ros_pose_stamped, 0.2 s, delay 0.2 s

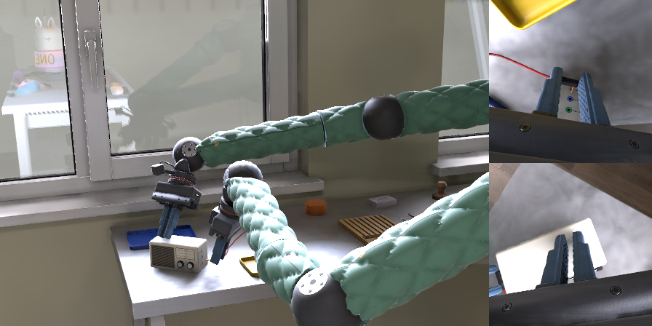R 1033 158 885, 2 58 -81, 100 -2 0, 8. L 897 137 842, 35 1 -94, -12 99 -3, 21. Camera 122 1396 1449, 47 -85 -25, -88 -48 -3
right_pose: {position: {x: 1.0334, y: 0.1580, z: 0.8854}, orientation: {x: -0.680, y: -0.665, z: -0.220, w: 0.214}}
right_gripper: {position: 0.0076}
left_pose: {position: {x: 0.8971, y: 0.1371, z: 0.8415}, orientation: {x: -0.061, y: 0.982, z: -0.006, w: 0.176}}
left_gripper: {position: 0.0208}

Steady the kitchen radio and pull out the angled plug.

right_pose: {position: {x: 1.0318, y: 0.1583, z: 0.8724}, orientation: {x: -0.683, y: -0.666, z: -0.213, w: 0.212}}
right_gripper: {position: 0.0088}
left_pose: {position: {x: 0.8948, y: 0.1392, z: 0.8159}, orientation: {x: -0.061, y: 0.983, z: -0.007, w: 0.175}}
left_gripper: {position: 0.0110}
